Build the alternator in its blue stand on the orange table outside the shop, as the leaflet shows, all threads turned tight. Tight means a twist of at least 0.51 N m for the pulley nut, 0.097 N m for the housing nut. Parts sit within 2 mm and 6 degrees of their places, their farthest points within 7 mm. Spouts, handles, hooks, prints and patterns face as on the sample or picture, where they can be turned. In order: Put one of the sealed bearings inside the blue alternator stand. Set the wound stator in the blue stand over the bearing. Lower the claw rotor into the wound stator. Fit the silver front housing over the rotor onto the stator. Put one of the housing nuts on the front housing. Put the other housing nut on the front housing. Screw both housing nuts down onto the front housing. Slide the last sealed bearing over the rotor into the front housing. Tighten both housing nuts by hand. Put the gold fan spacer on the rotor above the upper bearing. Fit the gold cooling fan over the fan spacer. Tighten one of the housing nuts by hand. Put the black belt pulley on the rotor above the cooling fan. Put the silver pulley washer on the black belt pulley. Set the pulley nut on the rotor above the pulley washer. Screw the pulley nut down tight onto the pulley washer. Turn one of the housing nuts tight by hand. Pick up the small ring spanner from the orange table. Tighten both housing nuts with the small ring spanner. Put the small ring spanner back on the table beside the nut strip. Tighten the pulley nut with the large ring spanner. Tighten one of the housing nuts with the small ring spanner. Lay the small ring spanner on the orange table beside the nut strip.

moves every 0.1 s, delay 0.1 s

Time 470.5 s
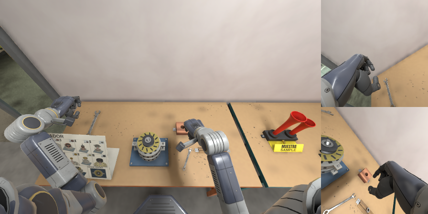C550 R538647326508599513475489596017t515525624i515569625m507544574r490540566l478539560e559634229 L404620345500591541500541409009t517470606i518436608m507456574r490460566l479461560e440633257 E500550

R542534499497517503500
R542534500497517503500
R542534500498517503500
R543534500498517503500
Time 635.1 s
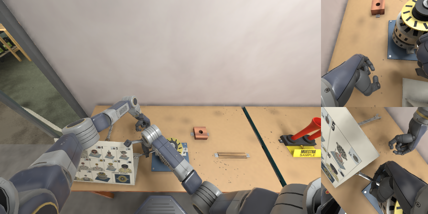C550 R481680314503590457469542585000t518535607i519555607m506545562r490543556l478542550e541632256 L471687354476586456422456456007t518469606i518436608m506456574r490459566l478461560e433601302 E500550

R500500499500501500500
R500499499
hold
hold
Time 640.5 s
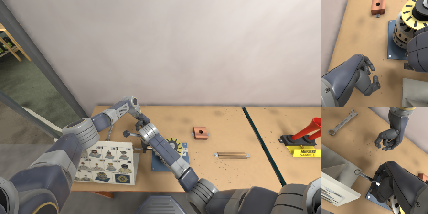C550 R479680319488590458500542591000t518535607i519555607m506545562r490543556l478542550e538631258 L471687354476586456422456456007t518469606i518436608m506456574r490459566l478461560e433601302 E500550

R501500503500507500500
R501499503500508500500
R501499503500507500500
R501499502501505500500
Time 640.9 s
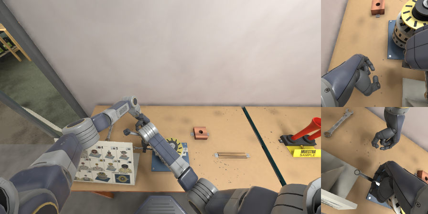C550 R479680321485590459508542590000t518535607i519555607m506545562r490543556l478542550e537631259 L471687354476586456422456456007t518469606i518436608m506456574r490459566l478461560e433601302 E500550

hold
hold
R500499499
hold
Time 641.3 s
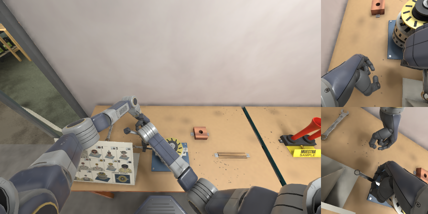C550 R479680321483590461512541590000t518535607i519555607m506545562r490543556l478542550e537631259 L471687354476586456422456456007t518469606i518436608m506456574r490459566l478461560e433601302 E500550

hold
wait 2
R501499501500503500500
R501499503500507500500
R501499504500508500500
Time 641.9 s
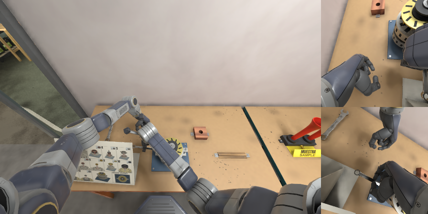C550 R479680322483590461513541590000t518535607i519555607m506545562r490543556l478542550e537631259 L471687354476586456422456456007t518469606i518436608m506456574r490459566l478461560e433601302 E500550

R501500504500507500500
R501500502500505500500
hold
hold
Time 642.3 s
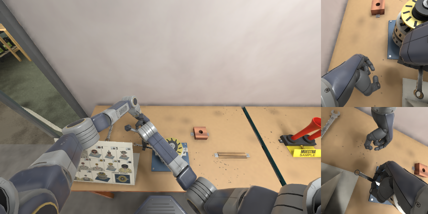C550 R479680323479590463522542588000t517535607i519555607m506545562r490543556l478542550e536630260 L471687354476586456422456456007t518469606i518436608m506456574r490459566l478461560e433601302 E500550

hold
hold
hold
hold
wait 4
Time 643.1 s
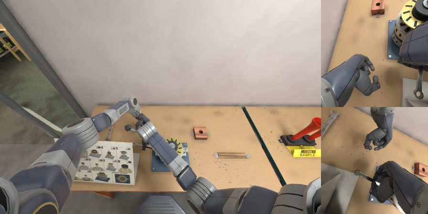C550 R479680323479590463523542588000t517535607i519555607m506545562r490543556l478542550e536630259 L471687354476586456422456456007t518469606i518436608m506456574r490459566l478461560e433601302 E500550

hold
hold
hold
hold
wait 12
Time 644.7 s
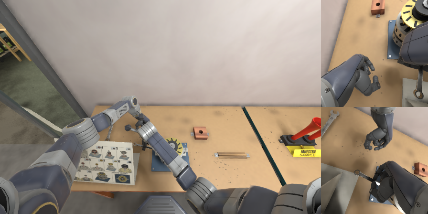C550 R479680323479590463523542588000t518535607i519555607m506545562r490543556l478542550e536630259 L471687354476586456422456456007t518469606i518436608m506456574r490459566l478461560e433601302 E500550

hold
hold
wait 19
L493489500
L485479502
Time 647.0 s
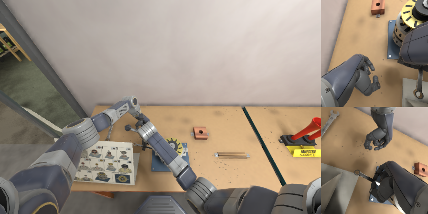C550 R479680323479590463523542588000t518535607i519555607m506545562r490543556l478542550e536630259 L471687354476586456422456456007t518469606i518436608m506456574r490459566l478461560e433601302 E500550

L479472503
L477470502e478487500
L476469503e479485500
L475469503500500500500
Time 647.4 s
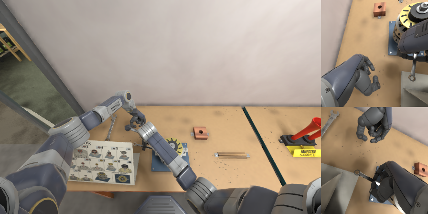C550 R479680323479590463523542588000t518535607i519555607m506545562r490543556l478542550e536630259 L462676355476587456422456455007t518469606i518436608m506456574r490459566l478461560e423597301 E500550

L473469502503500500500
L470470501507501500500
L466471499511501500500
L463471498514500500500e462494474
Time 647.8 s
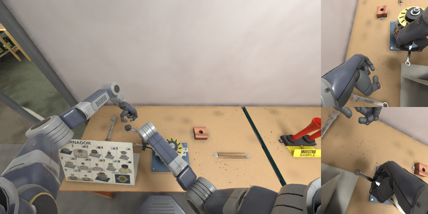C550 R479680323479590463523542588000t518535607i519555607m506545562r490543556l478542550e536630259 L450663357476589461422458453007t518469606i518436608m506456574r490459566l478461560e411593297 E500550

L461472498515500500500e464493472
L462472498514501500500
L462472498514501501500
R501499500 L464473499514501501500
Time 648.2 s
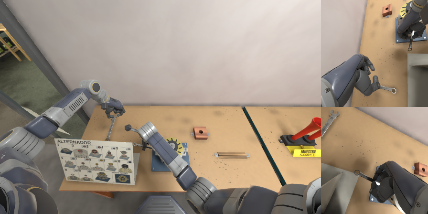C550 R479680323479590463523542588000t518535607i519555607m506545562r490543556l478542550e537630260 L434651358476595481421470446007t518469606i518436608m506456574r490459566l478461560e396591284 E500550

L470479499512501500500
L479485498508500500500
L490491499504500500500
hold
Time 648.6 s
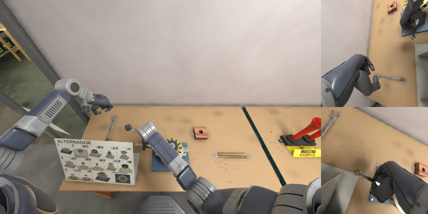C550 R479680324479590463523542588000t518535607i519555607m506545562r490543556l478542550e537630260 L420642358476597498421479442007t518469606i518436608m506456574r490459566l478461560e388591273 E500550

hold
hold
hold
hold
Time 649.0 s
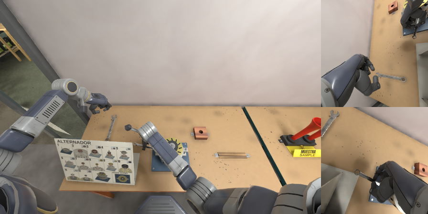C550 R479680324479590463523542588000t518535607i519555607m506545562r490543556l478542550e536630260 L419642358475597499421480442007t518469606i518436608m506456574r490459566l478461560e388591272 E500550

hold
R501499501500503500500
R502499502500506500500
R502499503500507500500
R502499503500506500500
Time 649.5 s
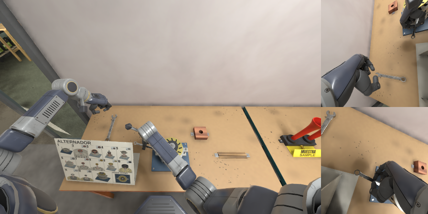C550 R479680324477590464528542587000t518535607i519555607m506545562r490543556l478542550e536630260 L419642358475597499421480442007t518469606i518436608m506456574r490459566l478461560e388591272 E500550

R502499502500504501500
hold
hold
hold
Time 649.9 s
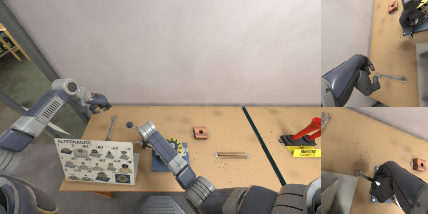C550 R480680325474590465532542585000t518535607i519555607m506545562r490543556l478542550e536630260 L419642358476597499421480442007t518469606i518436608m506456574r490459566l478461560e388591272 E500550

hold
hold
hold
hold
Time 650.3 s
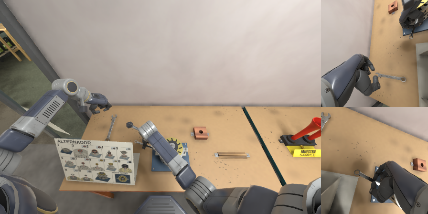C550 R480680325474590465532542585000t518535607i519555607m506545562r490543556l478542550e536630260 L419642358476597499421480442007t518469606i518436608m506456574r490459566l478461560e388591272 E500550

hold
hold
hold
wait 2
R502499501500503500500
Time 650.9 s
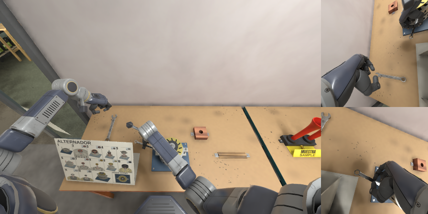C550 R480680325474590465532542585000t518535607i519555607m506545562r490543556l478542550e536630260 L419642358476597499421480442007t518469606i518436608m506456574r490459566l478461560e388591272 E500550

R503499503500506500500
R503499503500507500500
R503499502500506500500
R502500501500504500500
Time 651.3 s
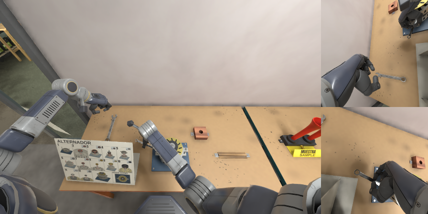C550 R480680327472590467537542583000t518535607i519555607m506545562r490543556l478542550e535630261 L419642358476597499421480442007t518469606i518436608m506456574r490459566l478461560e388591272 E500550

hold
hold
hold
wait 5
R502499501500503500500
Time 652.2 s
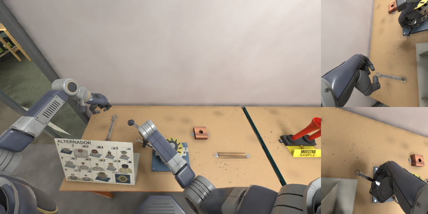C550 R480680327471590468540542581000t518535607i519555607m506545562r490543556l478542550e535630261 L419642358476597499421480442007t518469606i518436608m506456574r490459566l478461560e388591272 E500550

R503499502500506500500
R503499503500507500500
R503499503500506500500
R503499502500504500500
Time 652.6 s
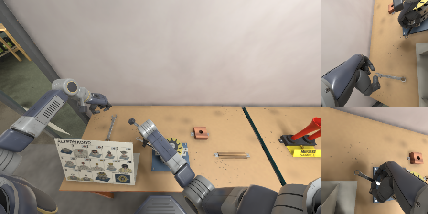C550 R481680328469590470546542578000t518535607i519555607m506545562r490543556l478542550e535630261 L419642358476597499421480442007t518469606i518436608m506456574r490459566l478461560e388591272 E500550

R502499500
R501499499
hold
R501499499
R502499500501503500500
